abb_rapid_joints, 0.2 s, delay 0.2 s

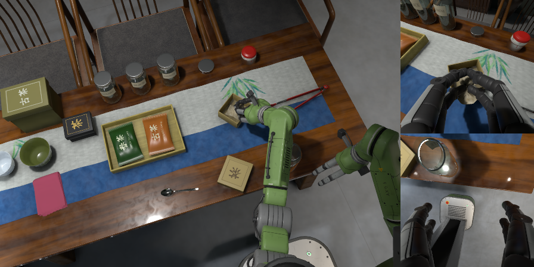R joints -4 -56 85 92 117 157 -159, 352 -157 172, 7 9 -99, 14 -99 -8, 126, tips 18 -74 147, 18 74 147, -18 74 147, -18 -74 147. L joints -26 16 25 60 122 84 -65, 686 43 103, 66 26 -71, 36 -93 0, 0, tips 18 5 147, 18 -5 148, -18 -9 148, -18 8 148. Torso joints 686. Camera 139 299 1275, 39 -6 -92, -29 -96 -6
T_ROB_R: MoveAbsJ [-4.2,-56.1,84.9,91.8,117.5,157.1,-159.3], vmax, fine, tool0;
T_ROB_R: g_MoveTo 126.1;
T_ROB_R: Set_thumb [18.4,-73.8,146.7];
T_ROB_R: Set_index [18.4,73.6,146.7];
T_ROB_R: Set_middle [-18.4,73.6,146.7];
T_ROB_R: Set_ring [-18.4,-73.6,146.7];
T_ROB_L: MoveAbsJ [-26.4,16.2,24.9,60.5,122.2,84.4,-64.6], vmax, fine, tool0;
T_ROB_L: g_MoveTo 0.0;
T_ROB_L: Set_thumb [18.4,4.9,147.2];
T_ROB_L: Set_index [18.4,-5.2,147.8];
T_ROB_L: Set_middle [-18.4,-8.7,148.2];
T_ROB_L: Set_ring [-18.4,8.4,148.0];
Set_torso [686.1];

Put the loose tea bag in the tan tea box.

T_ROB_L: MoveAbsJ [-25.7,17.8,23.9,58.9,122.9,83.0,-64.2], vmax, fine, tool0;
T_ROB_L: Set_thumb [18.4,-11.3,138.7];
T_ROB_L: Set_index [18.4,19.0,135.0];
T_ROB_L: Set_middle [-18.4,16.8,135.1];
T_ROB_L: Set_ring [-18.4,-16.7,134.9];
